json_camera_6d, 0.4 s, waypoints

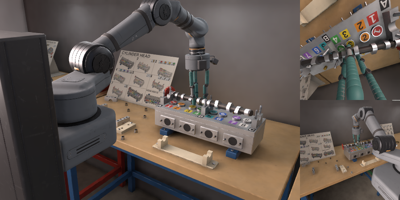R 209 2 1143, 7 96 26, -92 -4 39, 39. Base. Camera 1359, 0 -94 -34
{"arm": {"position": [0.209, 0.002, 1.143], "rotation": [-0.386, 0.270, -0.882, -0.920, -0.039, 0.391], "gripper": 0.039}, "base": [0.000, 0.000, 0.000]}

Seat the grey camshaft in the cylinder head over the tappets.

{"arm": {"position": [0.209, -0.014, 1.137], "rotation": [-0.386, 0.276, -0.880, -0.921, -0.061, 0.385], "gripper": 0.020}, "base": [0.000, 0.000, 0.000]}
